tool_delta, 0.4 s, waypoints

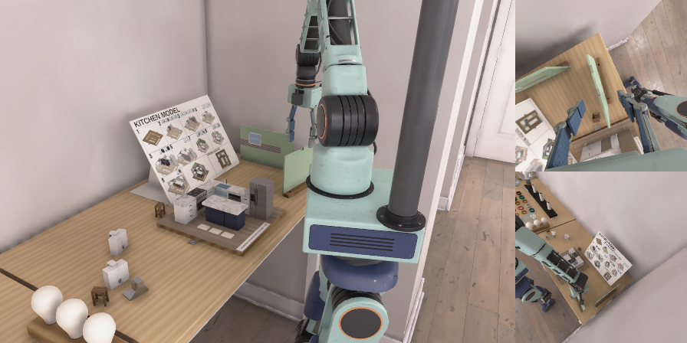R 156 473 1321, -1 100 1, 76 1 -65, 74. Base. Camera 662, 1 41 91, 100 -1 0

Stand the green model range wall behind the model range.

R506500507500501500500
